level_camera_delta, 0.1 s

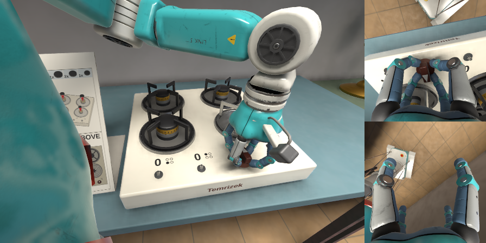R 407 -7 -234, 0 100 1, 15 1 -99, 126, tips 0 -73 123, 72 0 123, 0 72 123, -72 0 123. L 125 254 212, 0 100 -1, -73 -1 -68, 26, tips 0 20 121, 20 0 121, 0 -19 121, -20 0 121. Base. Head 52 38. Camera 340, 0 61 79, 100 0 0

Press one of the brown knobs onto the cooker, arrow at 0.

R500500500 L499505500500500500485t500473481i460498465m500539466r540498465 B500500500 E499500
